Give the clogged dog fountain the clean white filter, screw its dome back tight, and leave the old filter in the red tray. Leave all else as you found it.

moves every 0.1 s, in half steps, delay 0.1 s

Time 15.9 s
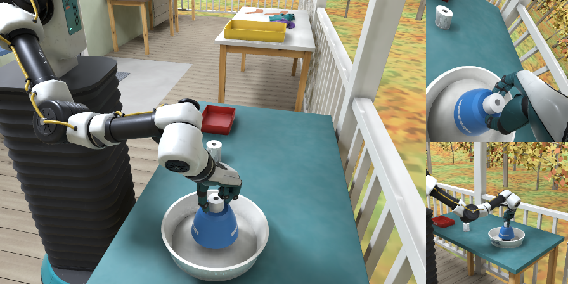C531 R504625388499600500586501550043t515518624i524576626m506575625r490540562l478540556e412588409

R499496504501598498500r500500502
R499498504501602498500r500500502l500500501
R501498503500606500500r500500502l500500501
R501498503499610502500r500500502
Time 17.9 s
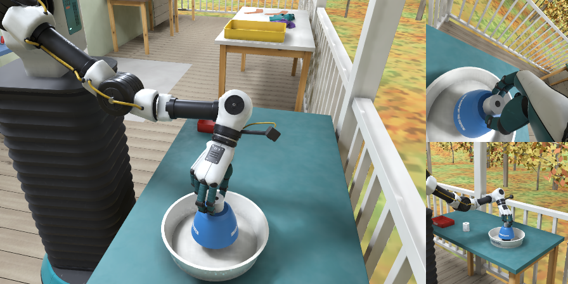C531 R504625388500600500447500415038t515520624i524573625m506573625r490540566l479539559e443581441

R499496502500498500500t500499500i500495500m500495500
Rt500505499i500498499m500497499
R497496501500494500500t502519495i499492498m500492497r500501498l500500498
R498496503500470500500t503533490i498487496m499487495r500500497
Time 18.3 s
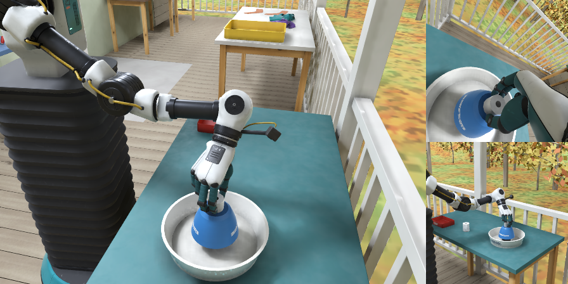C531 R504625388500600500448500414033t515521624i524569625m506569625r490540566l479539559e443581441

R498496503498442499500t503535487i498485495m499486494l501500497
R497494501499414497500t503534488i498483495m499484494r500500497
R497494501501396498500t503533488r500500497l501501498
R497494501500388500500t502531489i498484496m500485495l501501498
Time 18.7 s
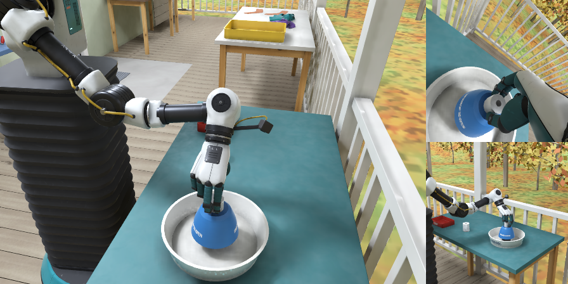C531 R504625388500600500491501400030t516524624i523569625m505568625r490540562l479539556e430595440

R497496501498386499500t502529490i499485496m500487495r500500497l500500498
R497496501498386499500t501527492i499487497m500489496l500500498
R497494501500386500500t500525493i499488497m500490496r500501497l500500498
R500496500500386500500t500523493i498489497l500501498
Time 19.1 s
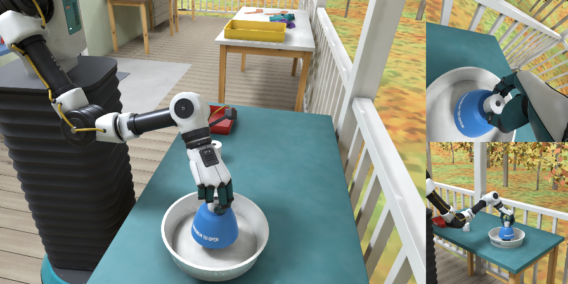C531 R504625388500600500557500418030t516524624i524569625m506568625r490540559l479540554e417601433

R500496500501386498500t499521494m500491497r500501498l500501498
R497494501503390499500t499520494i499490497m500492497r500501498
R497496501503396499500l500501499
R500496500503398499500t499521494i499488497r499501499
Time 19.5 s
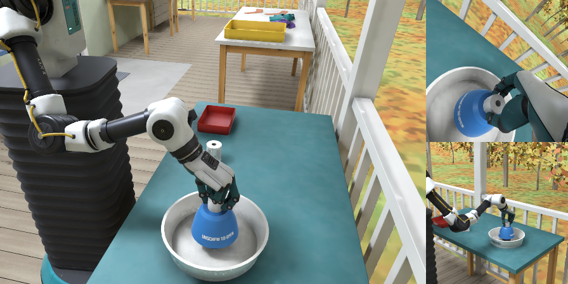C531 R504625388499600499600501491030t516524624i524570625m506569625r490541557l478541551e407595413

R500494500503400499500t499523493i499487497m500489496r499502499
R497494501503404499500t499525492
R498494499503408499500i498487497m500488496
R498494499502412501500
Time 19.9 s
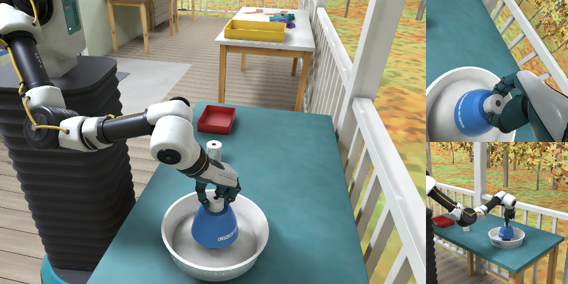C531 R504625388500600499583500556030t515524624i524569625m506569625r490543556l478542551e418584409

R500494500500426500500
R499494502500444500500
R499494502500454500500t499523493m500489496
R499494502502466501500
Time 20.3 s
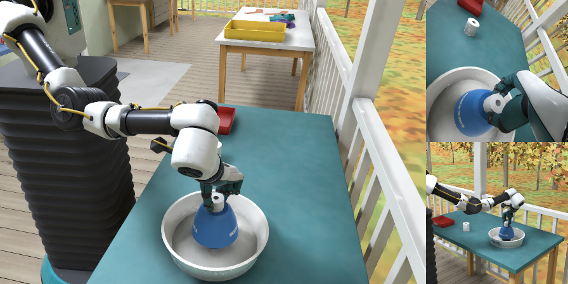C531 R504625388501600500547500588030t516524624i524570625m506569625r490543556l478542551e433572412

R499494502502482501500
hold
hold
Rt499521494i499488497
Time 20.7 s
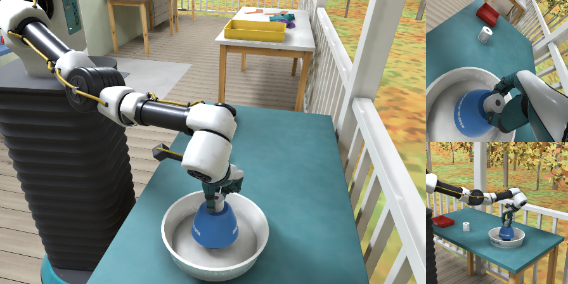C531 R504625388500600501536499593030t516524624i524570625m507569625r490543556l478542551e438566413

Rt499510498i499494499m500495499
R499494502500506500500t500499500i499500500m500501500
R497494501499520502500t500498500i499502500m500502500
R496496502499536502500t500496500i500504500m500504500
R495496504500544500500t500496500i500504500m500504500
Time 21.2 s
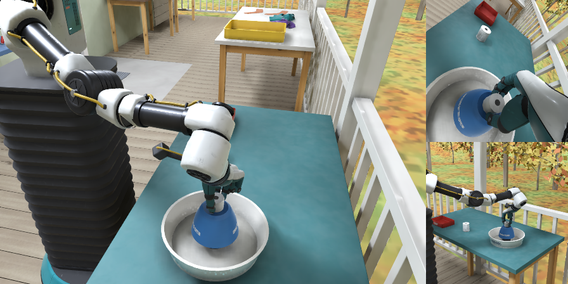C531 R505624388500600500541500591034t516522624i524572626m507571625r490543556l478542551e436569412

R495496504500558500500
R498494503500574500500r500498504l501498502
R497496505500586500500t499499500l501498503
R498496506501592498500r500498507l501498506
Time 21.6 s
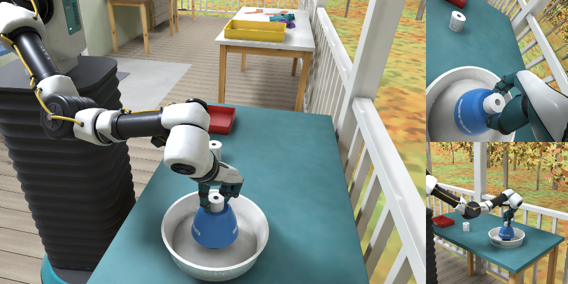C531 R504625388499600499573501568041t516519624i524575626m507575625r490543556l478541551e420583409

R499496504501596498500r500500504
R501496503501600498500r500500504
R501496503500602500500l500500502
R499498504500606500500r500500502l500500502
